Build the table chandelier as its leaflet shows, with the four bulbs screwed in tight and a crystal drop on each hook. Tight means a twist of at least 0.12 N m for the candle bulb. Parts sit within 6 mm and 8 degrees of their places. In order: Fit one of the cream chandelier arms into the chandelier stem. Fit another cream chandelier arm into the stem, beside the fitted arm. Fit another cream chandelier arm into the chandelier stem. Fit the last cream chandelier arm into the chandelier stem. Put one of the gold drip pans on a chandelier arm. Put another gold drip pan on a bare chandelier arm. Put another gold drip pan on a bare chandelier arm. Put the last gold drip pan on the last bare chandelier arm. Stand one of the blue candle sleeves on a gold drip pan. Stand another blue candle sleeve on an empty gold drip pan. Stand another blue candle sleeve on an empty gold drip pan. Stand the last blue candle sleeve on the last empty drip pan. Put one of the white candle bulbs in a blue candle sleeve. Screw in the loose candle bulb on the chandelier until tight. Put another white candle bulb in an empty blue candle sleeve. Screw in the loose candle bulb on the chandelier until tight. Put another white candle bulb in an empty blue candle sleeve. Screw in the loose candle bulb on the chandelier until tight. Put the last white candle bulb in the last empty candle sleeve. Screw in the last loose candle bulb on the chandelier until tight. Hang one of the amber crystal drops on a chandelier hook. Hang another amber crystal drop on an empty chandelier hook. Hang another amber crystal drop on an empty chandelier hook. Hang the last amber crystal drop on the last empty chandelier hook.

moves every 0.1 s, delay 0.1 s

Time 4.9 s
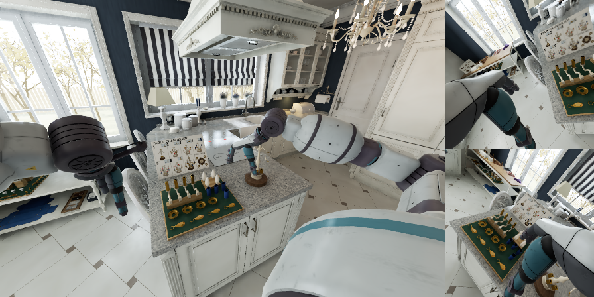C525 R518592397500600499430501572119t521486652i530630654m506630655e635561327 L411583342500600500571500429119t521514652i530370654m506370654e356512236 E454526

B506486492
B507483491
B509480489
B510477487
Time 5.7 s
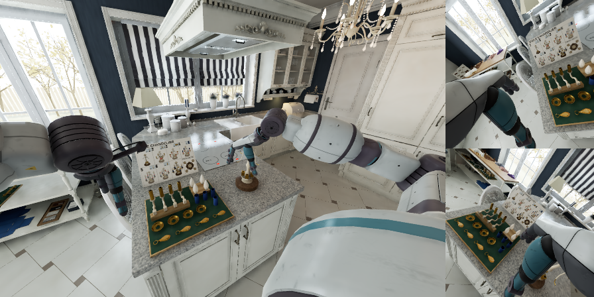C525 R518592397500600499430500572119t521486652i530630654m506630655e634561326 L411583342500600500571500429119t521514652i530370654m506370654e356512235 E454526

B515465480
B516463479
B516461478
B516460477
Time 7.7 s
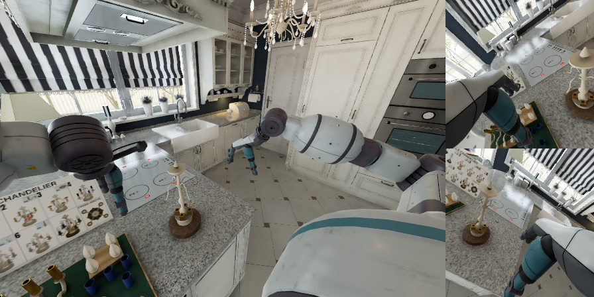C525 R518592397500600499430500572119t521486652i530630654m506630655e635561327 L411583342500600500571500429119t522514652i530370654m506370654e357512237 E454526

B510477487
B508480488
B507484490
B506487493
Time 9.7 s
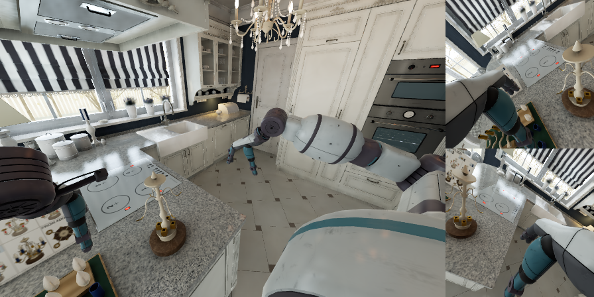C525 R518592397500600499430500572119t521486652i530630654m506630655e634561326 L395591317500600501571501429119t521514652i530370654m506370654e344519202 E454526

L467518443e493520426
L467518443498499499500e498521426
L467518443498499498500e504521425
L466519443498498497500e509523424
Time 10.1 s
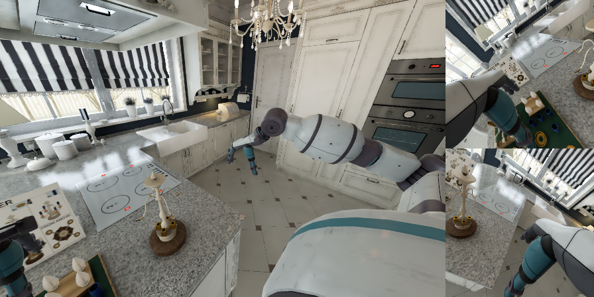C525 R517592397499600499430500572119t521486652i530630654m506630655e634561326 L381599294501600500571499430119t521514652i530370654m506370654e342528172 E454526

L466518444498498497500e514523423
L467518443e520526424
L467518443498499498500e525526426
L467518443e531526429
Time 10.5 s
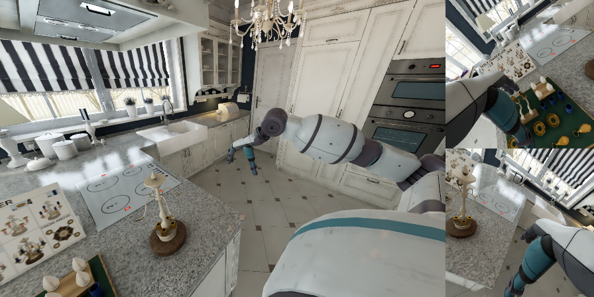C525 R518592397499600499430500572119t521486652i530630654m506630655e634561326 L367606271504600498572495431119t521514652i530370654m506370654e349538140 E454526

L467518443499498500500e535527433
L468517443e541528434
L468519442500498502500
L468518442501498503500
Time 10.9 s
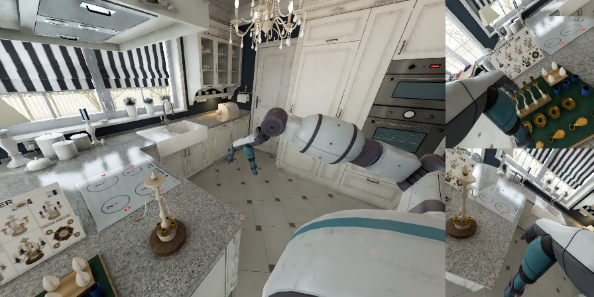C525 R517592397500600499430500572119t521486652i530630654m506630655e634561326 L353614248505600497574494432119t521514652i530370654m506370654e364549113 E454526

Re500501501 L468519442501498503500e551524447
L468518442501499503500e552525454
L468517443502499502500e552524459
L469518443501499501500
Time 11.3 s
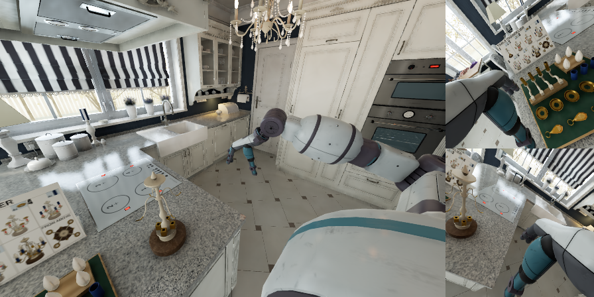C525 R517592397500600499430500572119t521486652i530630654m506630655e634562326 L338622222501600499575498434119t521514652i530370654m506370654e384559093 E454526

L471516448
L475515454500499501500e533508480
L479512464e524507487
L484508473e517505491
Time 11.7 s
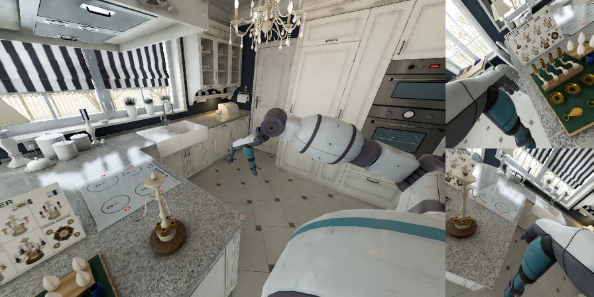C525 R517592397500600499430500572119t521486652i530630654m506630655e634562326 L328628205501600500576500435119t521514652i530370654m506370654e398562084 E454526

L491504485
hold
hold
hold
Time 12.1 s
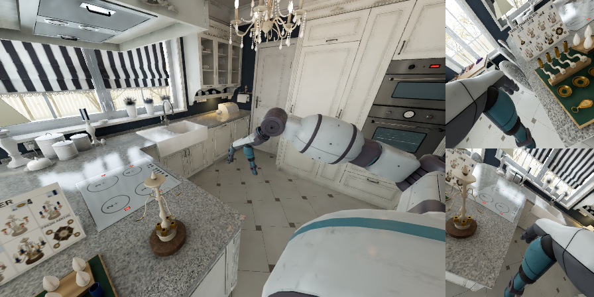C525 R518592397500600499430500572119t521486652i530630654m506630655e634562326 L324629200500600500576500435119t521514652i530370654m506370654e401563083 E454526

hold
E507502
E529507
E562515
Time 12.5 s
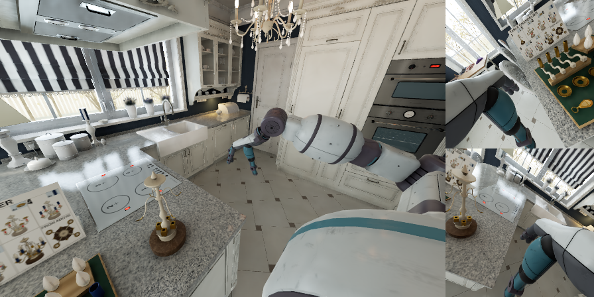C525 R522592396500600499432500573119t521486652i530630654m506630655e637561323 L324629204500600500574500433119t521514652i530370654m506370654e397563085 E455526

E597523
E626530
E643534
E646535
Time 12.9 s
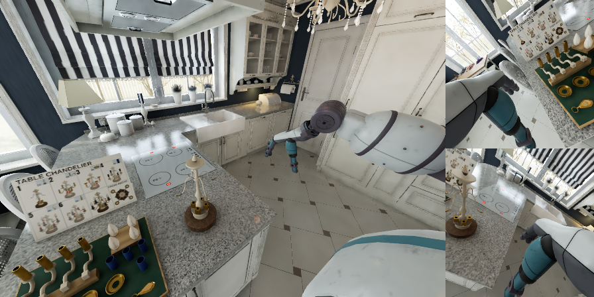C530 R580590375499600499463500593119t521486652i530630654m506630655e661560264 L326627267500600500545500411119t521514652i530370654m506370654e351561129 E477531

E634532
E608526
E572517
hold
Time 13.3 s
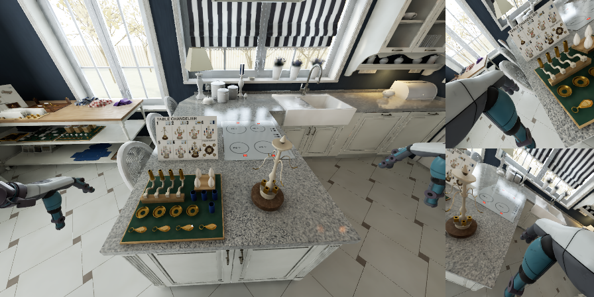C538 R642587310499600500516500599119t521486652i530630654m506630655e655557174 L368624347500600500493500400119t521514652i530370654m506370654e320558216 E507538

hold
hold
hold
hold
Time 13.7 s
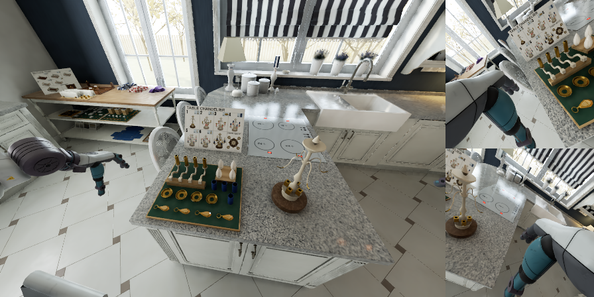C539 R648587296499600500525500597119t521486652i530630654m506630655e649557160 L379624358500600500484500401119t521514652i530370654m506370654e319558232 E513540

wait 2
L501500500500499500500
L502500499500499499500
L504500499499498497500
L507501498498497494500
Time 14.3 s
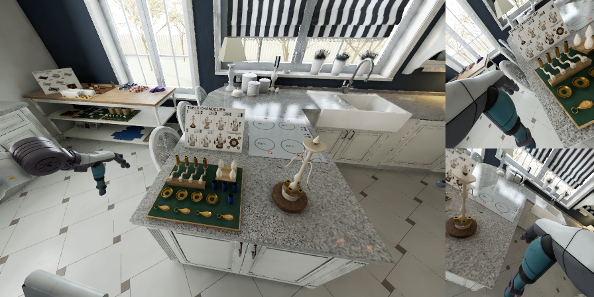C539 R648587296499600500525500597119t521486652i530630654m506630655e649557160 L380624357503600499486499401119t521514652i530370654m506370654e319558232 E513540

L510501498498495491500
L512500498497493488500
L515499497496492486500
L518499497495491484500
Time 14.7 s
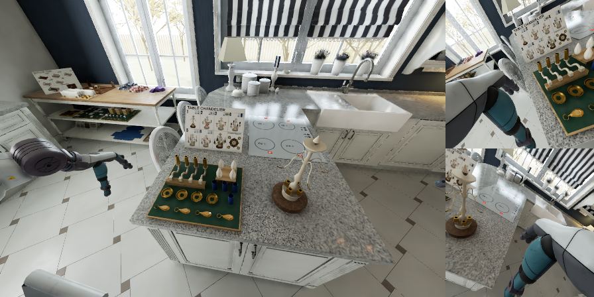C539 R648587296499600500525500597119t521486652i530630654m506630655e649557160 L386624356517598496494497400119t522514652i530370654m506370654e319558232 E513540

L520498497494489481500
L521496498493487479500
L522494498491486477500
L523491498490484475500
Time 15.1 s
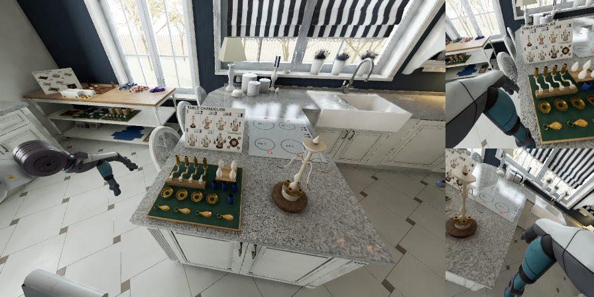C539 R648587296499600500525500597119t521486652i530630654m506630655e649557160 L395622355545589491509486401119t522514652i530370654m506370654e319558232 E513540

L524488499488483473500
L523486501487481471500
L522484503486480470500
L519483505484479469500
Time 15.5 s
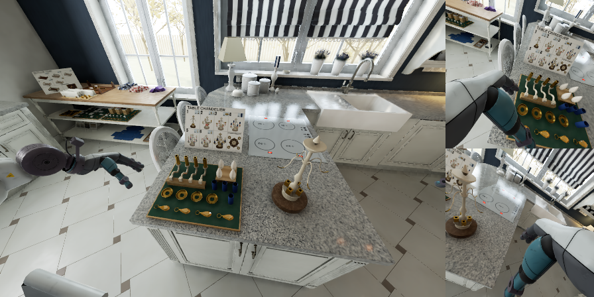C539 R648587296499600500525500597119t521486652i530630654m506630655e649557160 L406615355577563493523461411119t521514652i530370654m506370654e319559232 E513540

L516481507482478467500
L513479509480477466500
L510478511478476465500
L506478514476476464500
